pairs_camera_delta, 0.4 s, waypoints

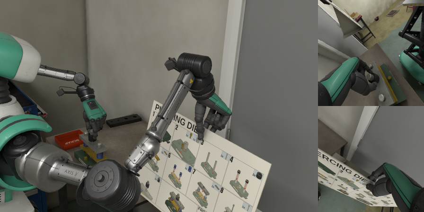R 119 77 1058, -18 94 30, 78 -5 63, 0, tips 16 39 124, 25 50 126, 7 51 124, -10 43 56, -22 42 51. L -267 112 1595, -5 90 42, -60 -36 71, 15, tips 14 -26 124, 15 -67 125, 6 -45 63, -10 -43 56, -22 -42 51. Base. Camera 907, 4 -91 -42

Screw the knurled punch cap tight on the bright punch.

R: position x=+0 y=-2 z=-1 thumb thumb_x=+9 thumb_y=+36 thumb_z=-20 index index_x=-8 index_y=-21 index_z=-11 middle middle_x=-3 middle_y=-14 middle_z=-9 ring ring_x=+0 ring_y=-1 ring_z=+0 little little_x=+1 little_y=-1 little_z=+1 | L: position x=+0 y=-2 z=-1 rotation rx=-2.3 ry=+46.6 rz=+21.3 grip=-15 thumb thumb_x=+1 thumb_y=-15 thumb_z=-4 index index_x=+3 index_y=+17 index_z=-6 middle middle_x=+0 middle_y=+1 middle_z=+1 ring ring_x=-1 ring_y=+1 ring_z=+1 little little_x=+0 little_y=+0 little_z=+0 | base forward=+0 left=+0 turn_left=+0.0
